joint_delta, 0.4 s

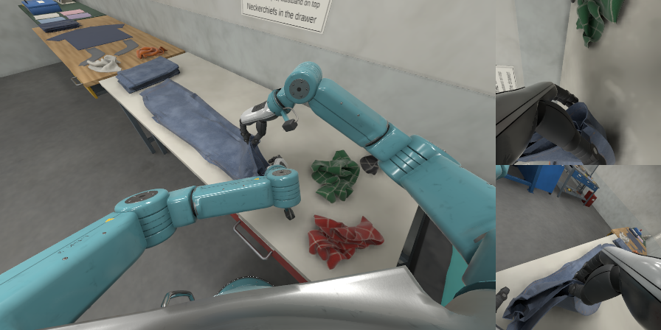R joints 65 31 -53 98 69 -75 -6, 512 -79 1015, 0 0 -100, 50 87 0, 0, tips 17 45 122, 19 58 126, 4 53 123. L joints 57 -9 -85 86 0 -89 29, 458 -112 908, 44 43 -79, -70 72 0, 96, tips 15 12 123, 21 -106 124, 4 -106 126. Torso joints 341. Base. Head -8 52. Camera 131 -10 1390, 61 -9 -79, -14 -99 0

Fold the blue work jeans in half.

R500500500500500500501500t502522489i500478490m501494497 L500518504491501527496500t500499501i500500500m500500500 B500500500
